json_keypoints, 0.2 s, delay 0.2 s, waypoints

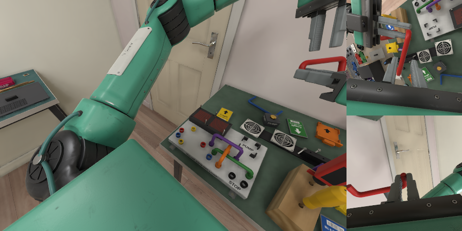R 520 18 332, 55 79 -27, -82 57 1, 11. L 587 18 381, -29 -42 -86, 49 70 -51, 26. Base. Camera 115 55 475, 51 48 -71, 68 -73 0
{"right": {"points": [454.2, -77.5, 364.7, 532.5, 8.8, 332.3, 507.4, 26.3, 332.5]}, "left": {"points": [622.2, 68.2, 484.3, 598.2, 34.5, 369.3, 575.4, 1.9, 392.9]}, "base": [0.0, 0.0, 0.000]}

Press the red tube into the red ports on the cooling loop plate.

{"right": {"points": [454.8, -78.4, 364.7, 528.7, 10.8, 332.0, 512.3, 22.2, 332.2]}, "left": {"points": [618.5, 62.1, 475.5, 594.7, 28.8, 360.3, 571.9, -3.8, 383.7]}, "base": [0.0, 0.7, 0.000]}
